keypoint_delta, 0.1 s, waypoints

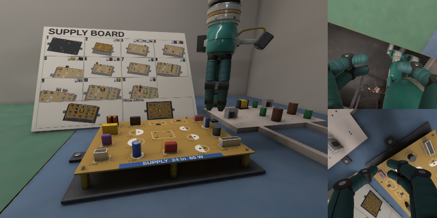R 112 68 315, 0 100 0, -35 0 -94, 16, tips 0 -17 146, 12 16 146, -12 16 147. L -355 -54 17, -1 100 0, 89 1 46, 43, tips 0 31 130, 12 -29 130, -12 -29 131. Base. Head -11 15. Camera 149, 0 26 97, 100 0 0

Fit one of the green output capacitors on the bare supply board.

R521500520501501505498501496t500500500i500500500m500500500 L499499499499500501507501505t500500500i500500500m500500500 B500500500 E499500
